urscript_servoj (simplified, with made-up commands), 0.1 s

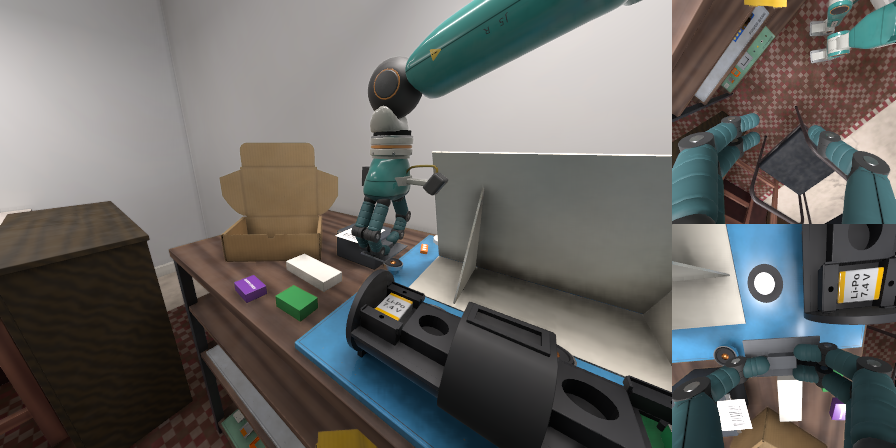R joints 104 46 -104 80 -71 67 101, 530 -151 919, -1 0 -100, -62 79 0, 22, tips 0 -22 129, 12 17 131, -12 16 130. L joints 84 82 -71 126 -82 84 -127, 359 260 985, 0 0 -100, -99 15 0, 53, tips 0 36 146, 12 -35 146, -12 -34 147. Torso joints 484. Base. Head -9 19. Camera 200 -15 1082, 93 -15 -32, -16 -99 0
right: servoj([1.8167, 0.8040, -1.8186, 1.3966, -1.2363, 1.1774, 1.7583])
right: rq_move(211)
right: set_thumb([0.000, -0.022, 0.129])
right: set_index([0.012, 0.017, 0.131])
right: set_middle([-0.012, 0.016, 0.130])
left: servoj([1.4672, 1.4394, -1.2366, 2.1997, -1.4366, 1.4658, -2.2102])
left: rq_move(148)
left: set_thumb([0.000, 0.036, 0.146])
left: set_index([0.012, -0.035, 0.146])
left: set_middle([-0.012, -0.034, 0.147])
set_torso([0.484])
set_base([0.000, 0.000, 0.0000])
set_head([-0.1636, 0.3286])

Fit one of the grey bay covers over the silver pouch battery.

right: servoj([1.8927, 0.8855, -1.8171, 1.6127, -1.2442, 1.1914, 1.8779])
right: rq_move(241)
right: set_thumb([0.000, -0.018, 0.128])
right: set_index([0.012, 0.013, 0.129])
right: set_middle([-0.012, 0.013, 0.129])
left: rq_move(147)
left: set_thumb([0.000, 0.035, 0.146])
left: set_index([0.012, -0.034, 0.146])
set_base([0.000, 0.000, 0.0001])
